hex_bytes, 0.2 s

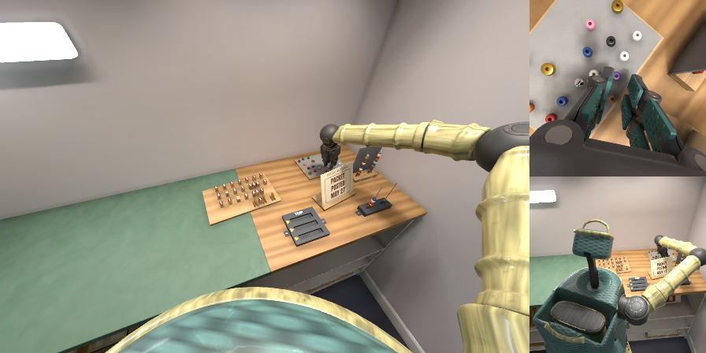R 355 598 749, 31 91 27, 66 0 -75, 22. Base. Camera 669, 0 68 73, 100 0 0

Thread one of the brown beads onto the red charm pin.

7C97F986B800800800CD0800800800
